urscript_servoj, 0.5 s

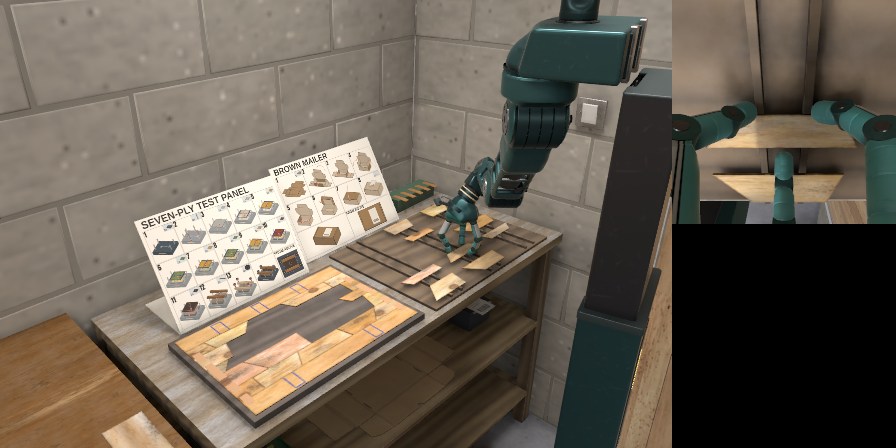R joints 63 40 46 38 -99 72, 355 -398 34, 0 0 -100, -69 -72 0, 55, tips 0 -36 153, 31 18 153, -31 18 153. Torso joints 725. Base. Camera -193 1074 867, 50 -75 -44, -84 -55 -3
servoj([1.1042, 0.6897, 0.8101, 0.6597, -1.7313, 1.2640])
rq_move(160)
set_thumb([0.000, -0.036, 0.153])
set_index([0.031, 0.018, 0.153])
set_middle([-0.031, 0.018, 0.153])
set_torso([0.725])
set_base([0.000, 0.000, 0.0000])

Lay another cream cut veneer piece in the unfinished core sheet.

servoj([1.1065, 0.6807, 0.8268, 0.6638, -1.7345, 1.2637])
rq_move(200)
set_thumb([0.000, -0.023, 0.153])
set_index([0.020, 0.012, 0.153])
set_middle([-0.019, 0.011, 0.153])
set_base([0.000, 0.000, -0.0001])
